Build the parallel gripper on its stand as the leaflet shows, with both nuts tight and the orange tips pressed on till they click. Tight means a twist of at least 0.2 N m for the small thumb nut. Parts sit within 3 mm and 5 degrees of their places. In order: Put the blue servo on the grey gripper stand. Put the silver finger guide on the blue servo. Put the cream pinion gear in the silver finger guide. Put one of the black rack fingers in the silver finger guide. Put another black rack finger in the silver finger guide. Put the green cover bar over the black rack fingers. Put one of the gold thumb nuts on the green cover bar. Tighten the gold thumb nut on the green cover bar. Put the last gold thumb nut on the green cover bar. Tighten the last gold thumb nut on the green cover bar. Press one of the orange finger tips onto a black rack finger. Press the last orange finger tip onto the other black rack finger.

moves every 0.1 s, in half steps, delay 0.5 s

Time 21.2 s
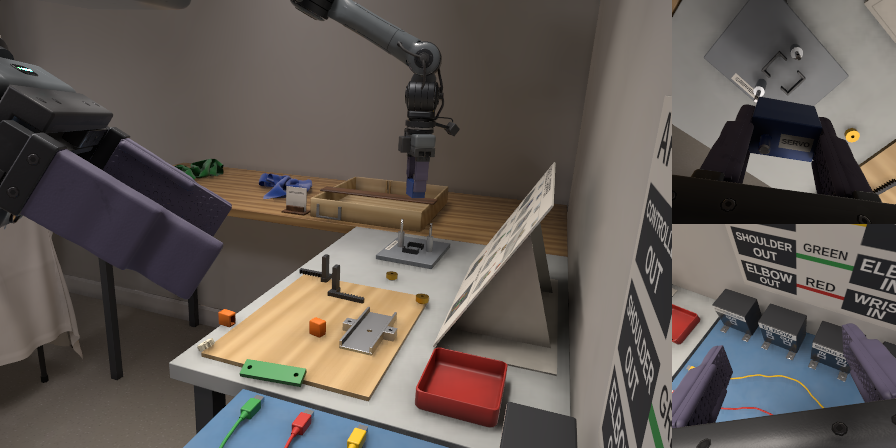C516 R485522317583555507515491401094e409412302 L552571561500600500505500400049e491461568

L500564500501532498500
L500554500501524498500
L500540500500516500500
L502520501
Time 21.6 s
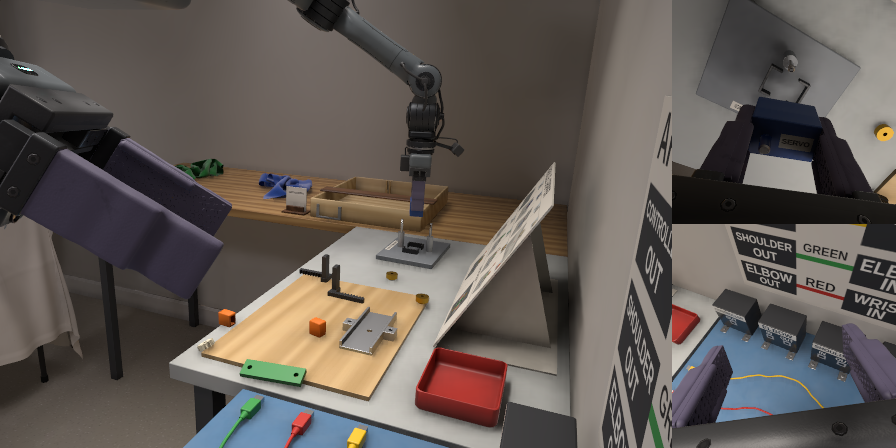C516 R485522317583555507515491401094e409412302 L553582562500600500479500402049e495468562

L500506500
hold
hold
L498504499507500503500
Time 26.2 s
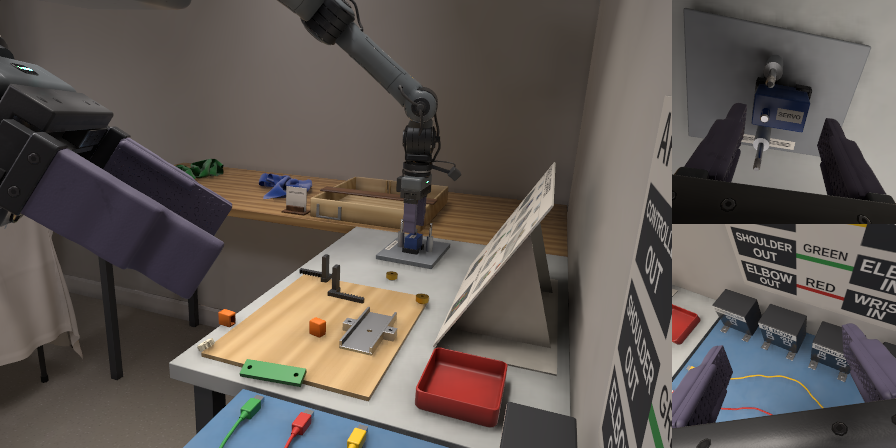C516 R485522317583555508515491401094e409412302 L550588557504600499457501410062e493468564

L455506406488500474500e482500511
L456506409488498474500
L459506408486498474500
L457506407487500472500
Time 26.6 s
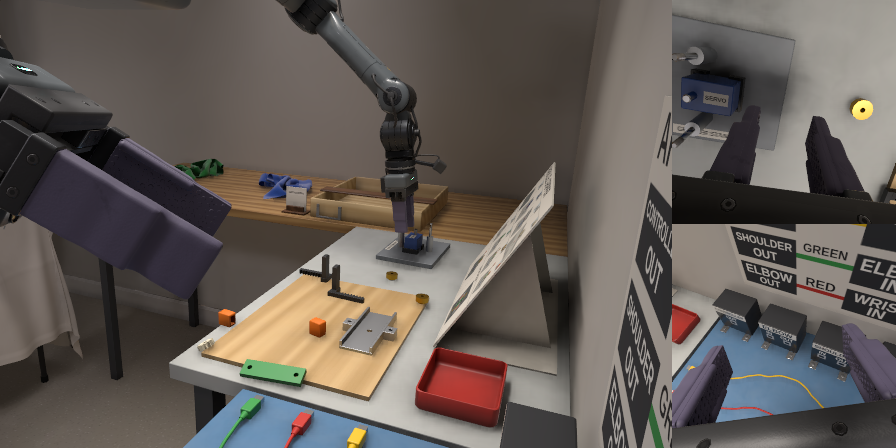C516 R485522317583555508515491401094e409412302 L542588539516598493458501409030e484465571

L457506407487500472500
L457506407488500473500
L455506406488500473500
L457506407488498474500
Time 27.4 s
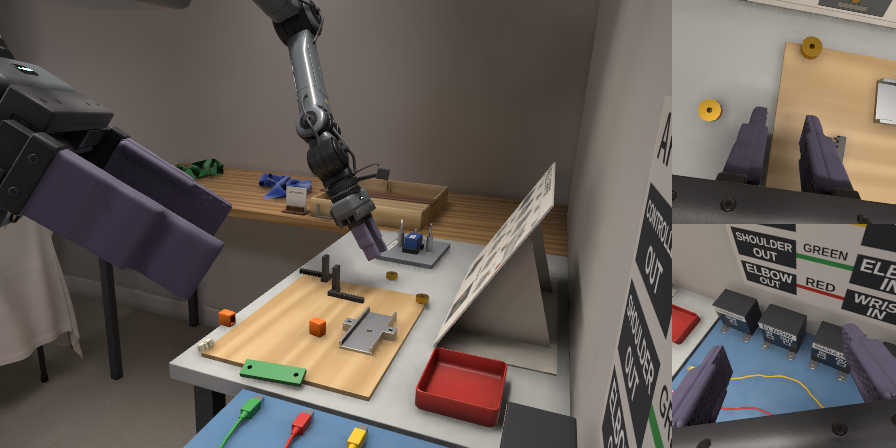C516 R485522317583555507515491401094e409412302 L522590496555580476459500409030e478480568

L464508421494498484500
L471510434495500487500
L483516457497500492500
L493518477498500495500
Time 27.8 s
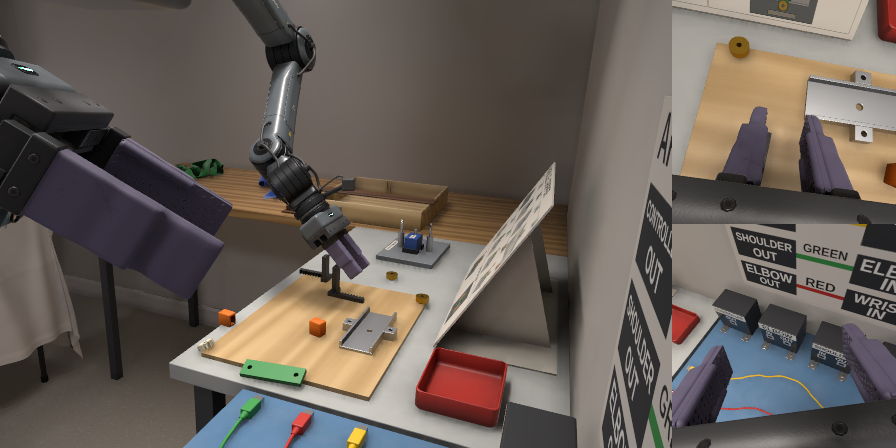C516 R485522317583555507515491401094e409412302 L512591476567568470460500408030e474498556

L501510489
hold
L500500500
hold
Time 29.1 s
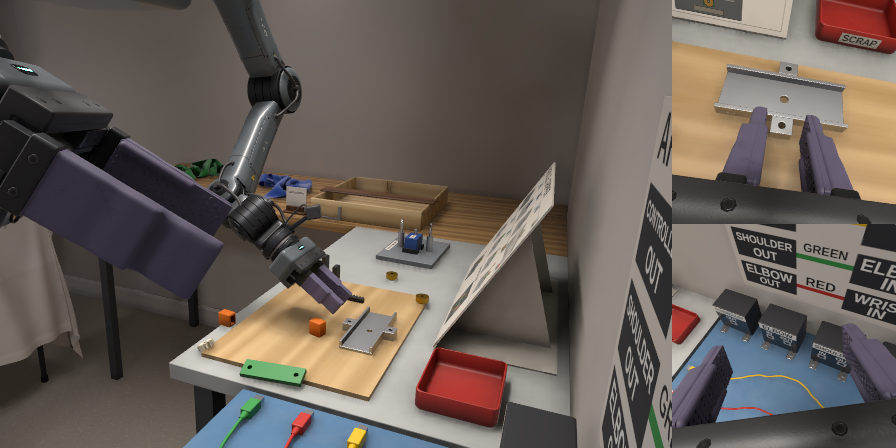C516 R485522317583555507515491401094e409412302 L508598459575559469461500408030e469512538

L498500499
L498498499501500503470
L500500500
L502500501500500500500
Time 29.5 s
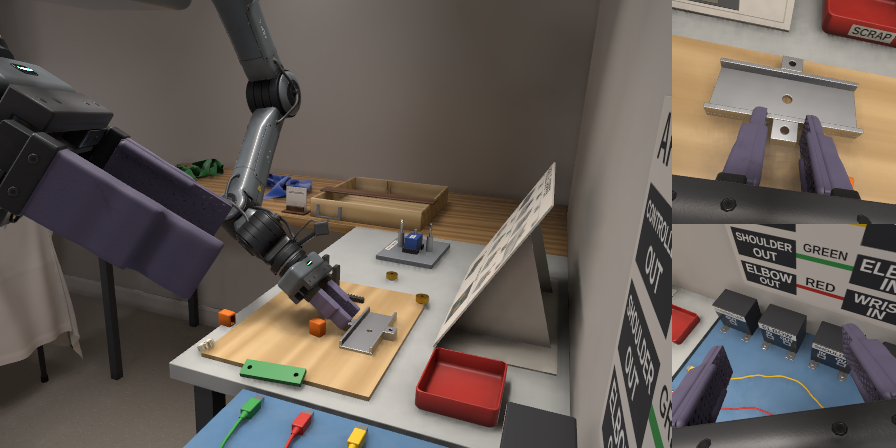C516 R485522317583555507515491401094e409412302 L511604458575559469461500408030e469514535

hold
hold
hold
hold
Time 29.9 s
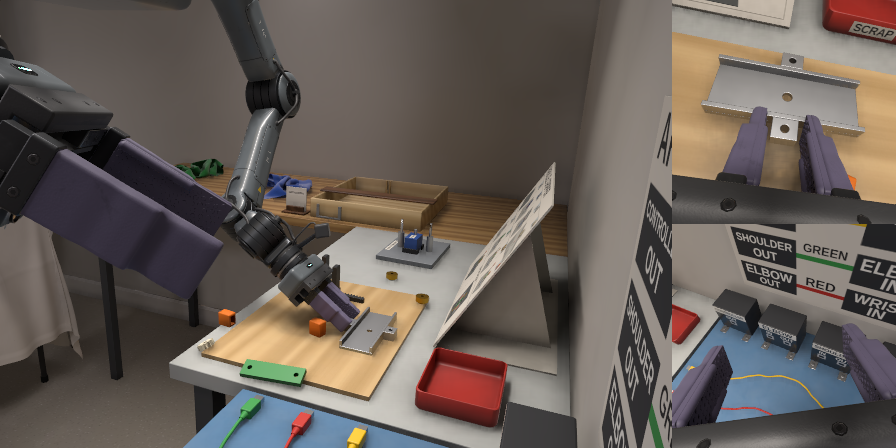C516 R485522317583555508515491401094e409412302 L511604458574560469461500408030e469514536

hold
hold
hold
L501500498
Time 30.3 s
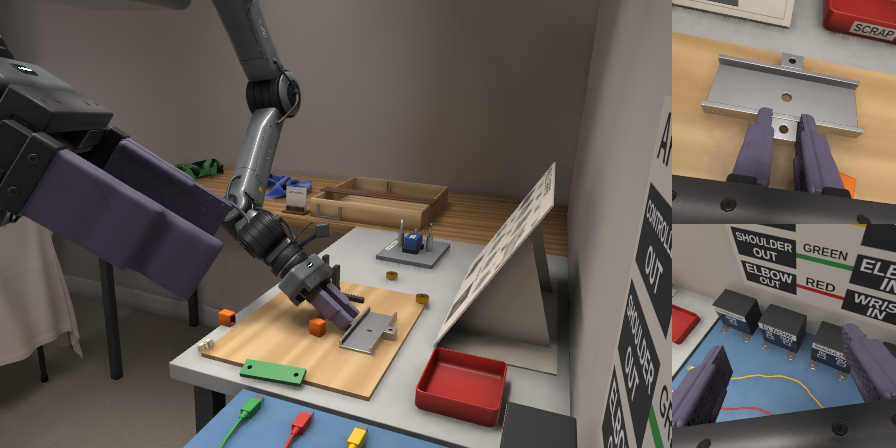C516 R485522317583555508515491401094e409412302 L511604458574559469461500408021e469514536

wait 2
L500484500
L500466500
L504446506
L506436516e520470538
L516442547e523456555
L527454579
L532466597499502497500
L533474599
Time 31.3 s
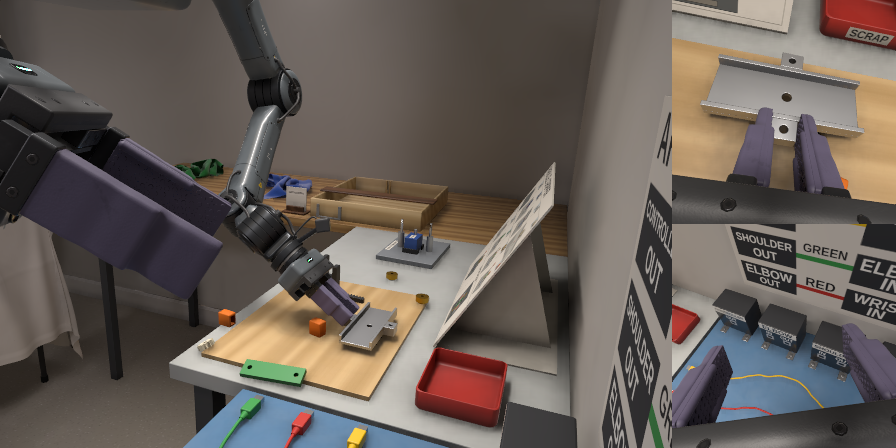C516 R485522317583555508515491401094e409412302 L511599458574560469461500408021e471511539

L533480599
L534482602500502500500
L534482602
L534484602
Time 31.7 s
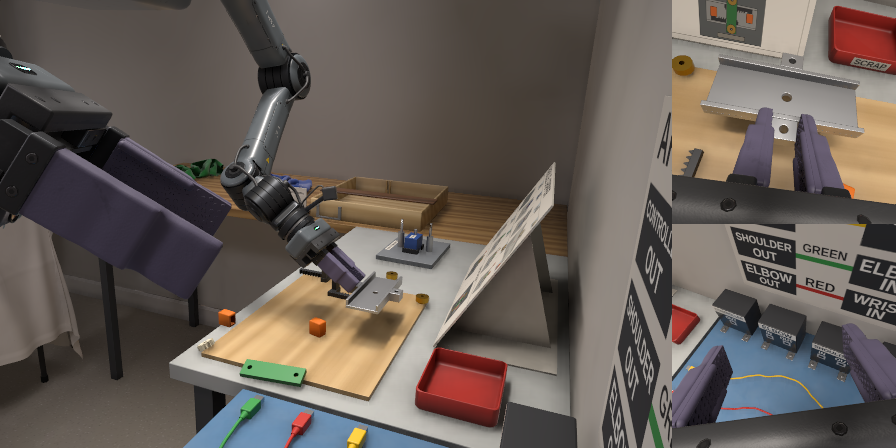C516 R485522317583555508515491401094e409412302 L516587474574559469461500408021e475499554

L532486601e498440537
L534486602
L536486603501502498500
L532488601
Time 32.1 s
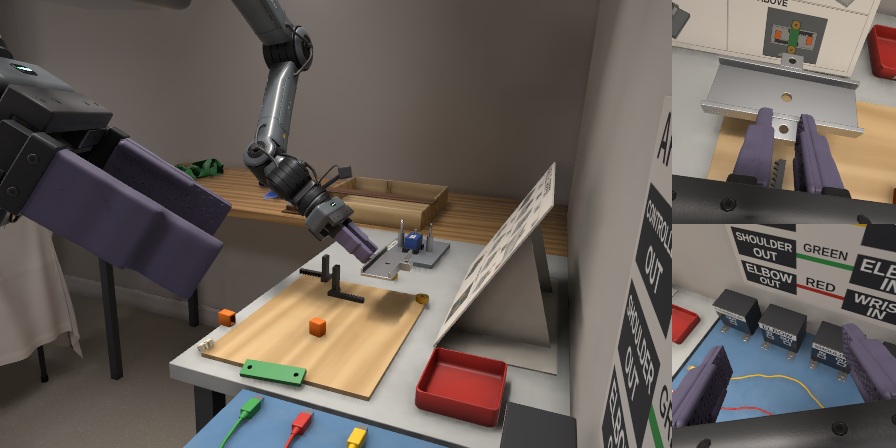C516 R485522317583555508515491401094e409412302 L522583493574559468460500409021e474484567

L534488602
L534488602
L533490604
L534490602500502500500
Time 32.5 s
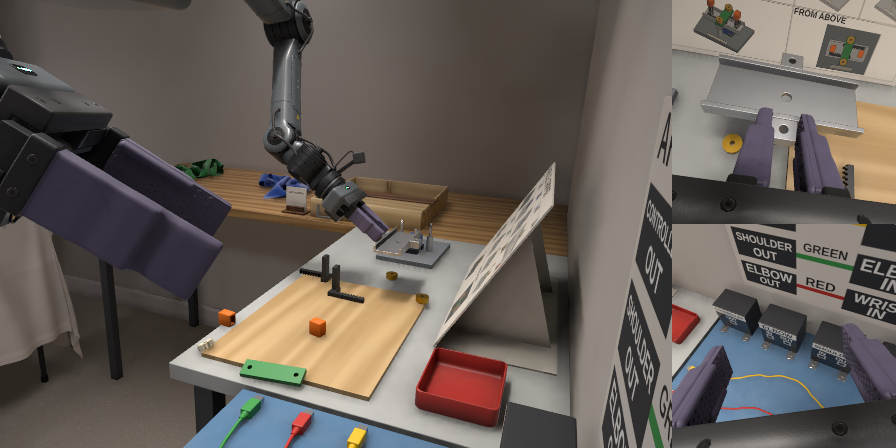C516 R485522317583555508515491401094e409412302 L530580516574559467459500409021e473472575

L534492602
L533496599
L528506588
L523514570
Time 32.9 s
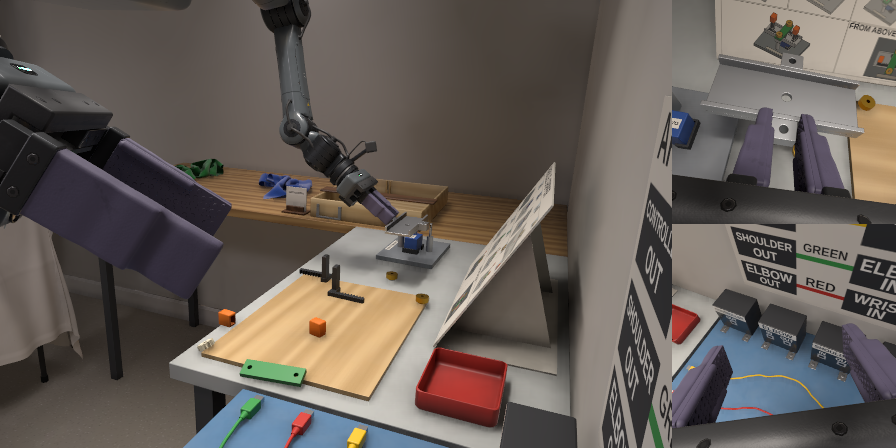C516 R485522317583555508515491401094e409412302 L537578538573559467458500409021e470465578

L513524539
L504530515
L499522502
hold
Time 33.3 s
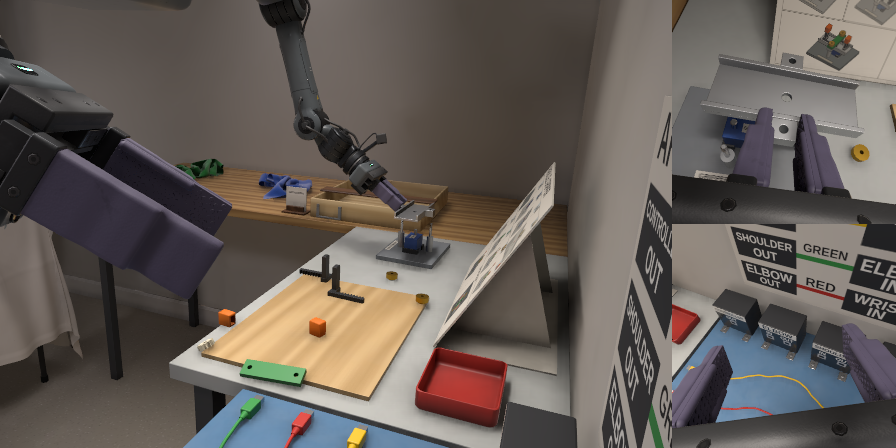C516 R485522317583555508515491401094e409412302 L544577560573559466457500410021e470465578

hold
L502500501
hold
hold
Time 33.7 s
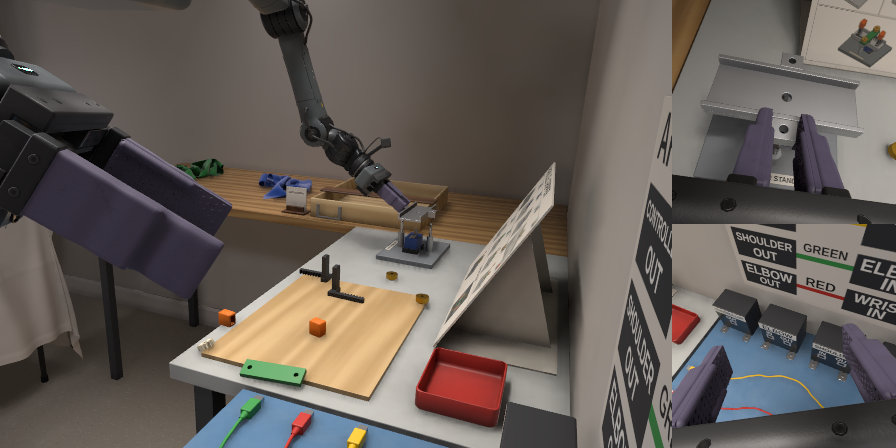C516 R485522317583555507515491401094e409412302 L546582568573559466457500410021e471471575

L497500501497500505500
L497502501496500509500
L501504503497500507500
L500506500497500505500
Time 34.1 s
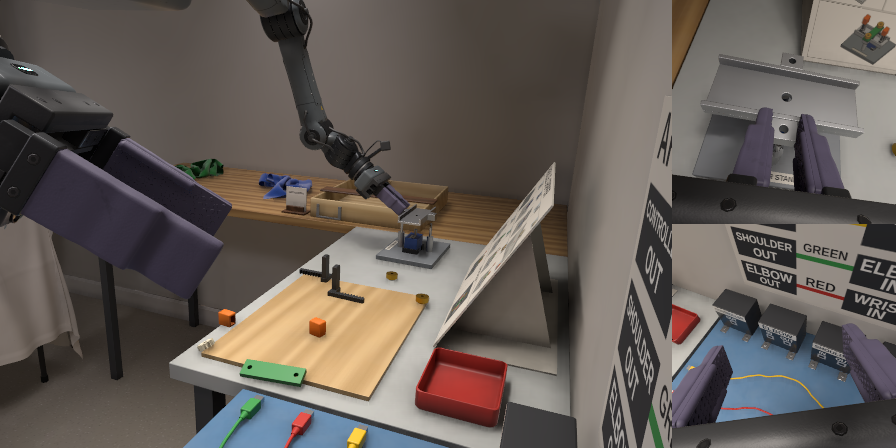C516 R485522317583555507515491401094e409412302 L547582568573559466458500409021e471472575

L500508500
L500508500
L500510500
L502510501
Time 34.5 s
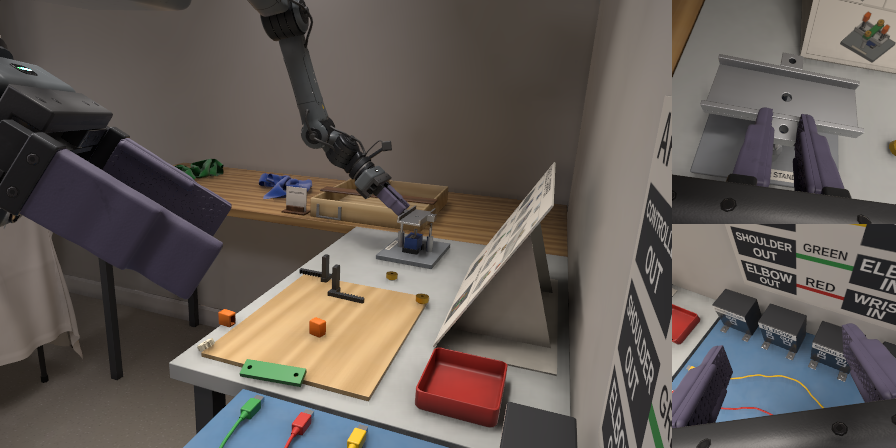C516 R485522317583555508515491401094e409412302 L547583568570562465458496409021e472471576

L502508501
L502506501
L502508501e509512491
L502508501
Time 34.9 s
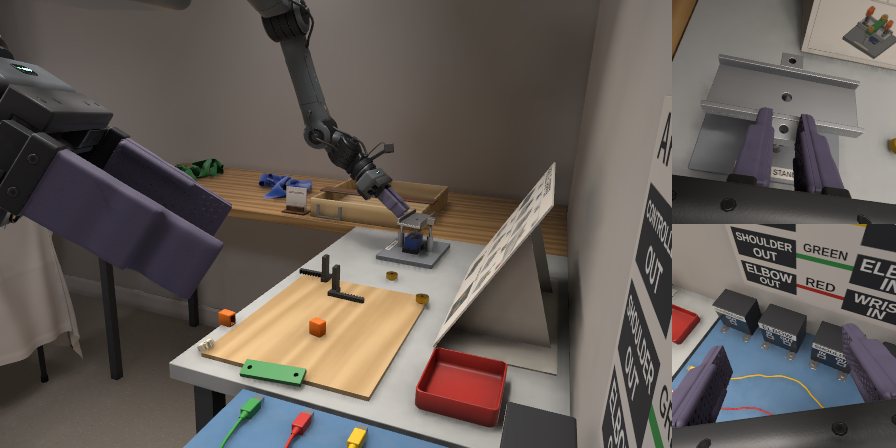C516 R485522317583555507515491401094e409412302 L546585568569563465458495409021e472472575

L500506500502500492500
L498506499504500486500
L498504499
L500500500502500496500
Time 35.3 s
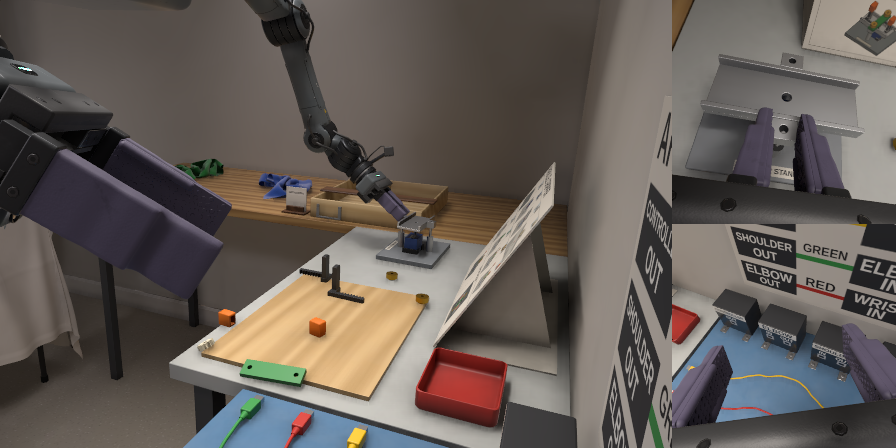C516 R485522317583555507515491401094e409412302 L547587568569563464458495410021e473475573

hold
L498500499
hold
hold
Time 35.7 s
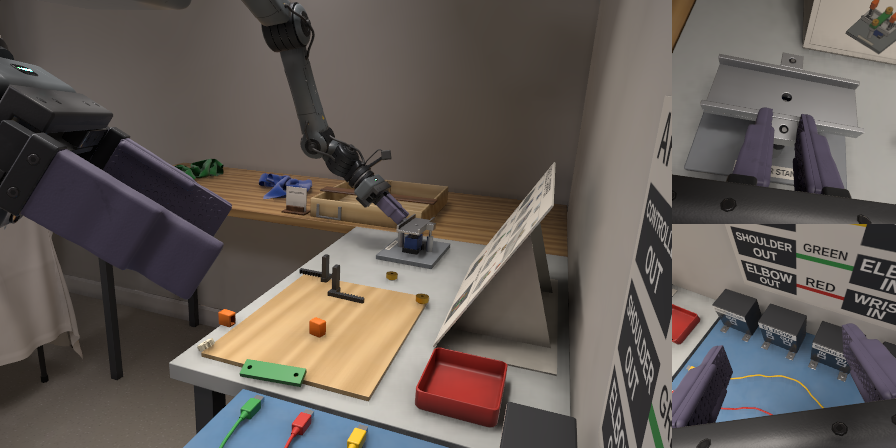C516 R485522317583555507515491401094e409412302 L546589568573559465458499409021e472478571

L500506500
L500512500
L500516500
L500516500
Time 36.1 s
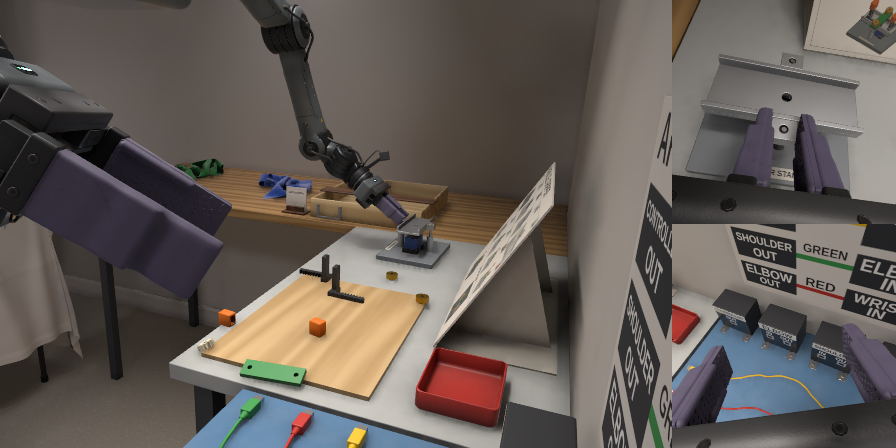C516 R485522317583555507515491401094e409412302 L546589568573559466457500410021e472479571

L498514499
L497510501
hold
L500502500
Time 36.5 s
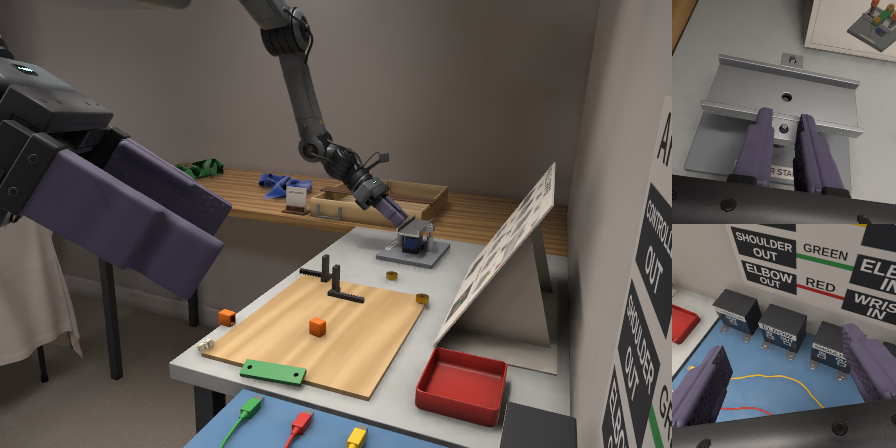C516 R485522317583555507515491401094e409412302 L546591568573559466457500409021e472481570

hold
hold
L500502500500500500515
L500502500500500500512
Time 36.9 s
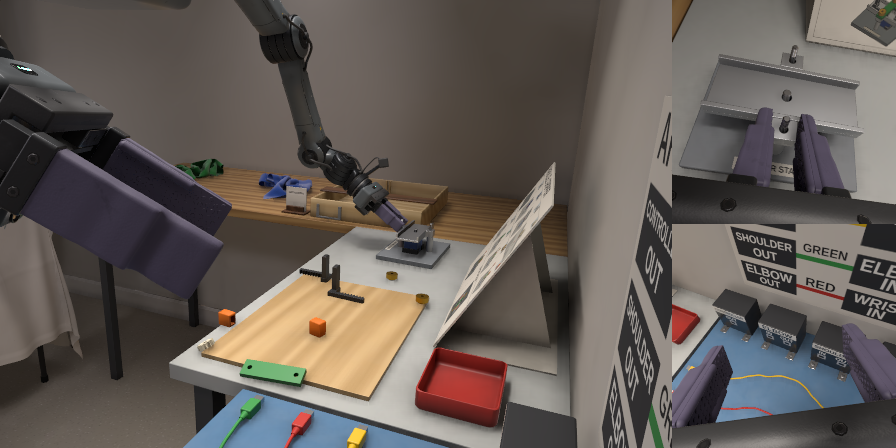C516 R485522317583555507515491401094e409412302 L546593568573559465457500410021e472484568

hold
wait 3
L497488503
L491466505
L480452495500500500515
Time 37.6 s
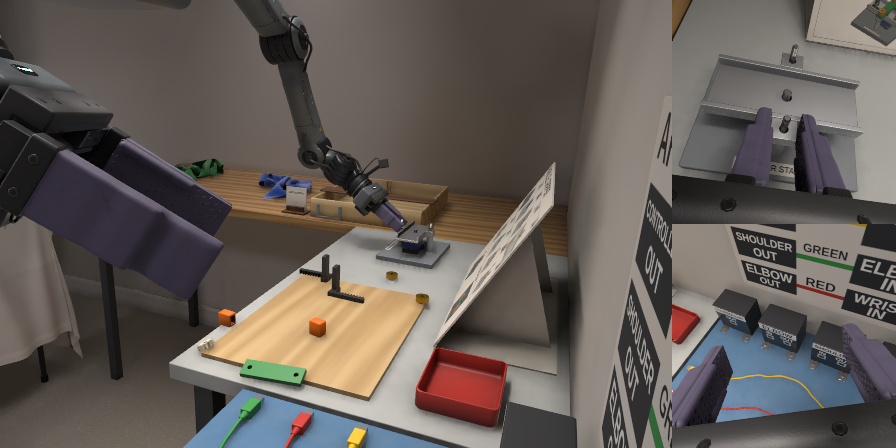C516 R485522317583555507515491401094e409412302 L546593568573559465457500410036e472485568

L465450475500500500506
L449464448498500499516
L439478427
L431492417499500497500
